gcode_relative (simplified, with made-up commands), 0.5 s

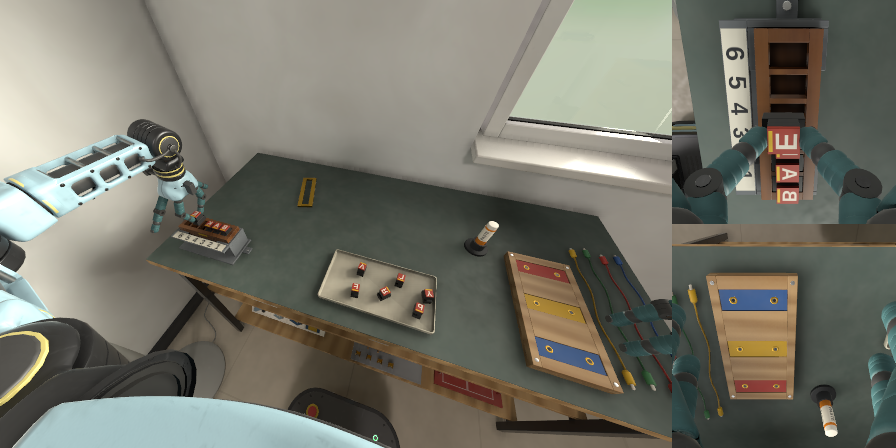R 325 -375 1053, 0 0 -100, 0 100 0, 112, tips 19 -66 131, 19 66 131, -19 66 131, -19 -66 131. L 433 553 918, 0 20 -98, 100 -2 0, 112, tips 19 92 115, 19 -92 115, -19 -17 135, -19 16 135. Base. Head 17 48. Camera 127 24 1362, 64 20 -74, 30 -95 0

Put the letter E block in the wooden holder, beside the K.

T2 G91 G1 X-0.2 Y1.0 Z-12.2 A-0.1 B-0.3 C0.1 S111.7
